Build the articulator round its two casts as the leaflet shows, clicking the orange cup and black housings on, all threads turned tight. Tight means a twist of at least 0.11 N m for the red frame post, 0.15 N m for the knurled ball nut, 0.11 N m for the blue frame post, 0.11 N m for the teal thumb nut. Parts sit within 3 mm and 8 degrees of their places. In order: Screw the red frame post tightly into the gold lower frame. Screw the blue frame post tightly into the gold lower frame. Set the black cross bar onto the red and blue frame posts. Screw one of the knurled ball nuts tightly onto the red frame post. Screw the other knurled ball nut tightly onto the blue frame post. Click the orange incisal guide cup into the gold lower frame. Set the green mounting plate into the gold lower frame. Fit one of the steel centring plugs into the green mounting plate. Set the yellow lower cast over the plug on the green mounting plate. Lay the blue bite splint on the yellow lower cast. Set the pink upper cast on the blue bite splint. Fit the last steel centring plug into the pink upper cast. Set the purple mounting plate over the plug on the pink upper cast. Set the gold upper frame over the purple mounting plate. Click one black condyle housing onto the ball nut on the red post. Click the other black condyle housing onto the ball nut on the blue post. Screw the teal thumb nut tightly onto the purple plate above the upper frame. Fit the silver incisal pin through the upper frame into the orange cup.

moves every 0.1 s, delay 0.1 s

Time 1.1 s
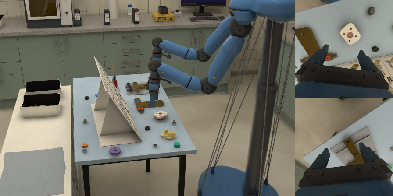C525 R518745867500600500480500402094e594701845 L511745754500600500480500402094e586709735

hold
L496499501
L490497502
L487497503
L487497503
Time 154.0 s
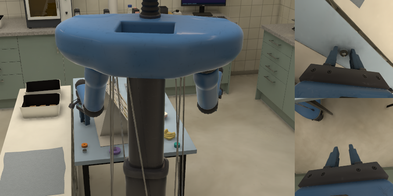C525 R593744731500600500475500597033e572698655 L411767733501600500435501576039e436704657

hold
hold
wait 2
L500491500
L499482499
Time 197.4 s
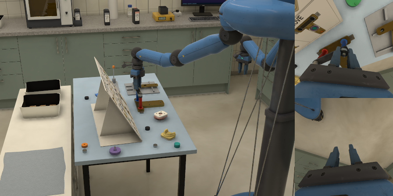C525 R668744871500600500430500572033e687698794 L486743803500600500547500588024e545673750

hold
hold
L501498500
hold
hold
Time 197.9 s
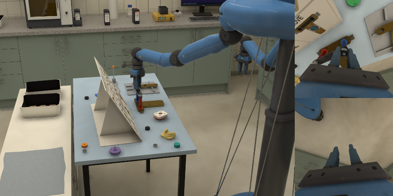C525 R668744871500600500430500572033e687699794 L486743803500600500547500588024e545674750

hold
L501498500500500500510
hold
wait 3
L500499500
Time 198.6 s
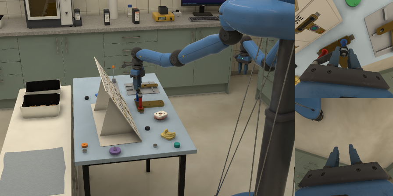C525 R668744871500600500430500572033e687698794 L486742803500600500547500588034e545674750

L500500500500497500500
L500500499500479500500
L500500499500457500500
L500500500500446500500
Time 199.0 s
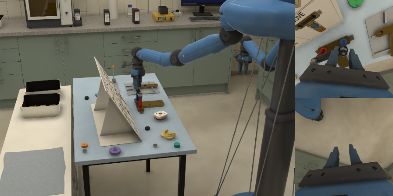C525 R668744871500600500430500572033e687698794 L486742803500600500526500597034e545674750

L500500500500444500500
L500499500500445500500
L500499499500445500500
L501500499500444500500
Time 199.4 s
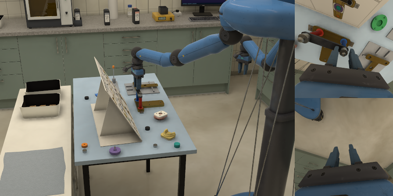C525 R668744871500600500430500572033e687698794 L486742803500600500444500583034e545673750

L501500500500444500500
L500499500500444500500
L500499500500445500500
L500500500500445500500
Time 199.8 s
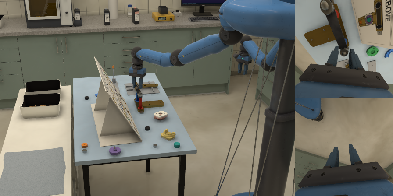C525 R668744871500600500430500572033e687698794 L486742803500600500402500522034e545674750

L500500500500444500500
L500499499500444500500
L500499499500444500500
L500500500500444500500
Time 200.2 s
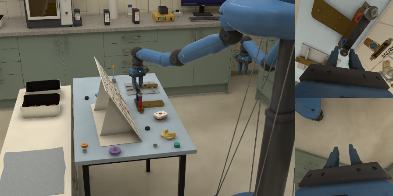C525 R668744871500600500430500572033e687698794 L486742803500600500427500432034e545673750

L500500500500445500500
L501500500500445500500
L501500499500444500500
L500499499500444500500
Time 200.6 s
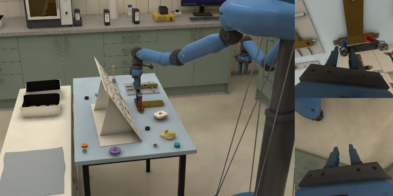C525 R668744871500600500430500572033e687698794 L486742803500600500493500400034e545673750

L500499500500444500500
L500500500500445501500
L500500500500447501500
L500500500500466500500
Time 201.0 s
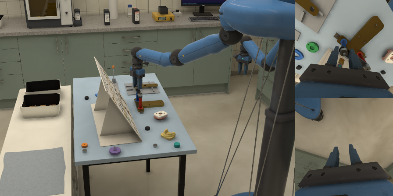C525 R668744871500600500430500572033e687698794 L486743803500600500578500437034e545673750

L500499500500488500500
hold
hold
hold
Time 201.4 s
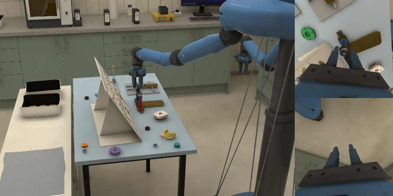C525 R668744871500600500430500572033e687698794 L486742803500600500589500454034e545673750

hold
L500500500500500500466
hold
hold
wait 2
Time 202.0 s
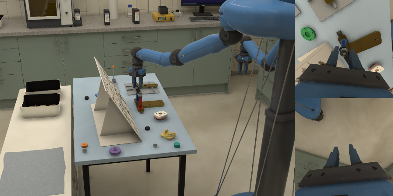C525 R668744871500600500430500572033e687698794 L486742803500600500589500454025e545673750

hold
L500499500500511500500
L500499500500533500500
L500499500500548500500
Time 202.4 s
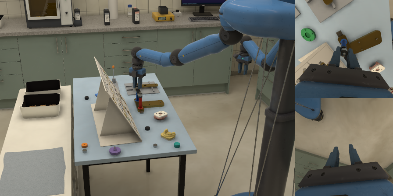C525 R668744871500600500430500572033e687698794 L486742803500600500582500442024e545673750

L500499500500553500500
L500499500500554499500
L500499500500554499500
L500500500500554500500
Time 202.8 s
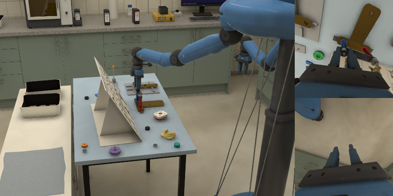C525 R668744871500600500430500572033e687698794 L486743803500600500514500401024e545673750

L500500500500554500500
L499500500500555500500
L500500501500555500500
L500500501500554500500
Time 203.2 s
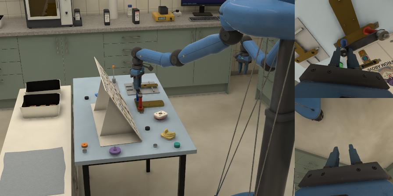C525 R668744871500600500430500572033e687698794 L486743803500600500444500417024e545674750

L500500501500554500500
L500500501500554500500
L500500501500554500500
L500500501500554500500
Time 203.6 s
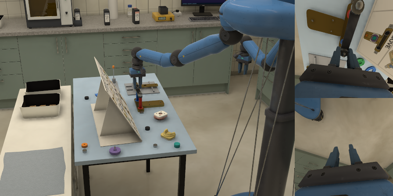C525 R668744871500600500430500572033e687698794 L486743803500600500400500496024e545674750

L500500501500554500500
L501500501500555500500
L501500501500555500500
L501500501500555500500
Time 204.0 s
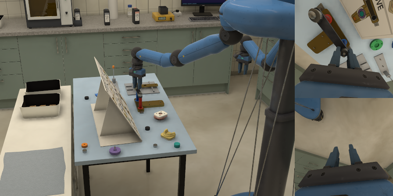C525 R668744871500600500430500572033e687698794 L486743803500600500423500564024e545674750

L501500501500555500500
L501500501500555500500
L500500500500555500500
L499500500500547500500
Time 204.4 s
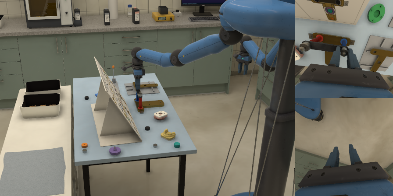C525 R668744871500600500430500572033e687698794 L486743803500600500506500600024e545674750

L500500501500531500500
L500500501500516500500
L500500501500507500500
hold
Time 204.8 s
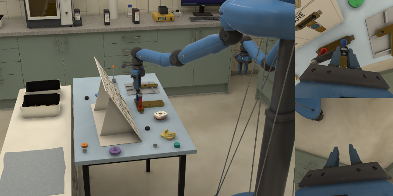C525 R668744871500600500430500572033e687698794 L486743803500600500545500590024e544673750

hold
L500500500500500500510
hold
hold
hold
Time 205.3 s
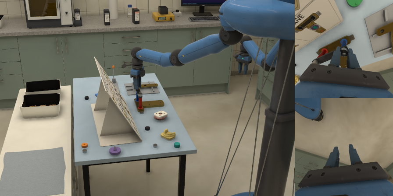C525 R668744871500600500430500572033e687698794 L486743803500600500545500589033e544673750

hold
hold
hold
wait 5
L501492499500500500512
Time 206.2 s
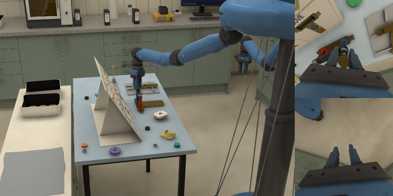C525 R668744871500600500430500572033e687698794 L486743803500600500545500589034e544673750

L502483499500499500500
L507478501500495499500
L514479501499490498500
L523486502499484498500
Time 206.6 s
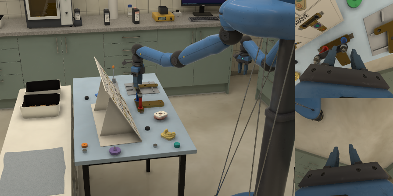C525 R668744871500600500430500572033e687698794 L488735803501600500540500592046e547677749

L531492503499477497500
L541496504499470495500
L547497506500466494500
L551498507500463494500
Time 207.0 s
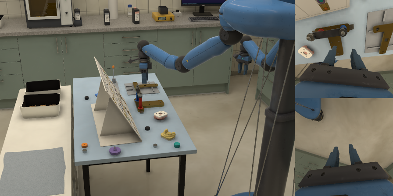C525 R668744871500600500430500572033e687698794 L503732805506600500502499600046e556686747

L552497507501461494500
L553498507502461494500
L553499507503461494500
L552497508504461494500
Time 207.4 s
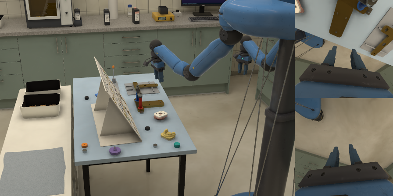C525 R668744871500600500430500572033e687698795 L526731808512599509446499584046e568697742

L551496508505461495500
L550496509505461496500
L549496509505462497500
L547497507505464498500
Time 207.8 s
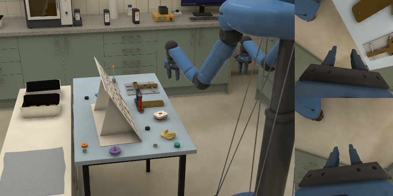C525 R668744871500600500430500572033e687698795 L549729812509597523408499539046e582706734

L543497506506466498500
L536497506505471499500
L529498505504476499500
L521499503503482499500
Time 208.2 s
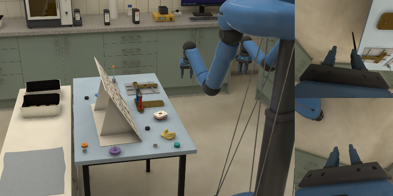C525 R668744871500600500430500572033e687698794 L567728814496595532400499491046e592710729

L515499502502488500500
L508499501501494500500
hold
hold
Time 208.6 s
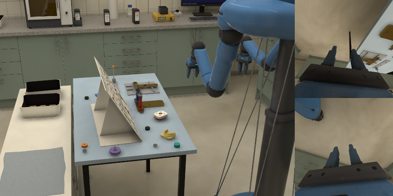C525 R668744871500600500430500572033e687698794 L572727815491594533403500476046e594711727

L500500500500500500500
B494502500
B484505500
B474509500
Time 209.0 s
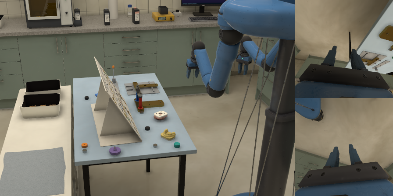C525 R668745869500600499430500572033e687698791 L573728813492594533403500475046e595711724

B464513500
B455516499
B448518499
B444519500
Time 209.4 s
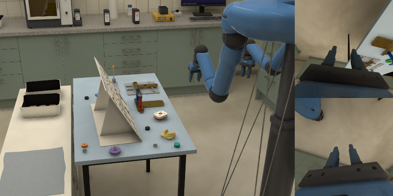C525 R670744847500600500430500572033e689698771 L575727792492594533403500476046e597711704

B441520500
B440521499
B441520499
B444519500
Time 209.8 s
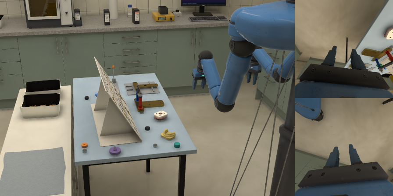C525 R673744819500600500431500572033e692699743 L577727764492594533403500476046e599711676

B449518500
B456516499
B465512499
B475508500
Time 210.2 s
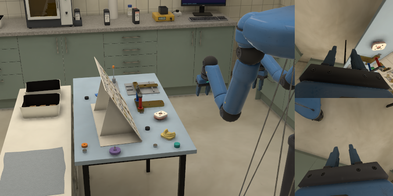C525 R675743797500600500431500572033e694699722 L579727742492594534403500476046e601711655

B485505500
B495503500
B499505500
B500512500
